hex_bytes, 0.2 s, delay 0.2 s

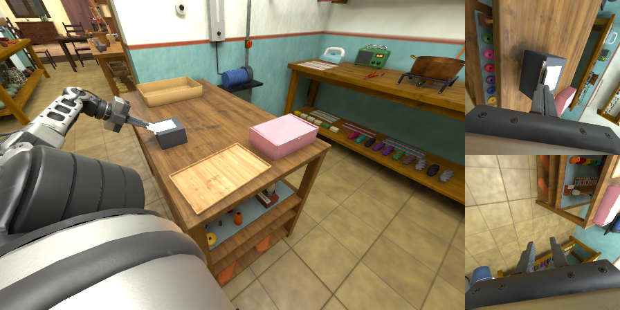R 513 282 87, -8 81 58, -67 -47 57, 30. L -341 334 602, 66 63 41, 54 -78 33, 0. Base. Head 49 39. Camera 434, 0 63 78, 100 0 0

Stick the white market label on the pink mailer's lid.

800800800800800800BA27FC8F979A800800800FFF800800800800800
